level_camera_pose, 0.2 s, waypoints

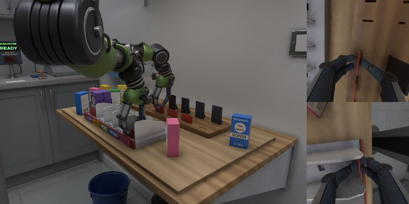R -78 275 700, -19 97 -15, -76 -24 -61, 0, tips 0 -8 143, 12 10 147, -12 10 147. L 30 268 988, -20 98 2, 76 14 63, 15, tips 0 17 145, 12 -16 146, -12 -15 147. Base. Camera 338, 0 25 97, 100 0 0
R480569425481597485424476439000t500500500i500500500m500500500 L507567497480598502576514563015t500500500i500500500m500500500 B500500500

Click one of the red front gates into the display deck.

R480565425481597485424476439005t500498499i500504499m500504499 L508570497480598502576514563006t500495500i500505500m500505500
